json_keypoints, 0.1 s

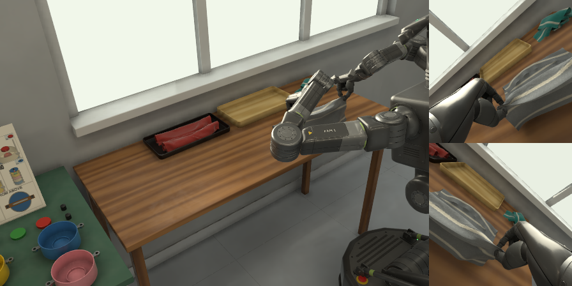R 456 -27 112, 4 0 -100, 100 -1 4, 0, tips 16 39 123, 16 54 124, 6 45 63, -10 43 56, -22 42 51. L 464 228 112, 5 0 -100, -100 0 -5, 0, tips 16 -38 123, 17 -54 124, 7 -45 63, -10 -43 56, -22 -42 51. Base. Camera -542 1259 937, 71 -44 -55, -56 -82 -6
{"right": {"points": [451.8, -27.1, 231.4, 446.2, -26.7, 111.2, 466.1, -26.9, 111.9], "thumb": [15.7, 39.3, 122.7], "index": [16.5, 54.3, 123.8], "middle": [6.3, 44.9, 62.6], "ring": [-9.9, 43.0, 55.9], "little": [-21.8, 41.8, 50.9]}, "left": {"points": [458.8, 227.4, 232.3, 454.2, 227.6, 112.0, 474.2, 227.6, 112.9], "thumb": [15.8, -37.6, 123.2], "index": [16.8, -53.8, 124.4], "middle": [6.9, -45.3, 63.1], "ring": [-10.1, -42.8, 55.8], "little": [-21.8, -41.7, 51.0]}, "base": [0.0, 0.0, 0.000]}

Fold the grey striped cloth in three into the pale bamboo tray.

{"right": {"points": [461.1, -26.8, 257.0, 458.7, -26.9, 136.6, 478.6, -27.0, 137.9], "thumb": [15.8, 47.0, 120.2], "index": [17.5, 47.1, 121.2], "middle": [6.2, 44.9, 63.0], "ring": [-10.3, 42.5, 55.9], "little": [-21.2, 41.1, 51.1]}, "left": {"points": [466.2, 228.2, 259.0, 464.1, 227.9, 138.6, 484.0, 227.9, 140.0], "thumb": [15.9, -46.7, 120.0], "index": [17.9, -44.8, 121.1], "middle": [6.9, -45.4, 63.1], "ring": [-10.2, -43.0, 55.5], "little": [-21.2, -40.9, 51.7]}, "base": [0.0, 0.1, 0.000]}
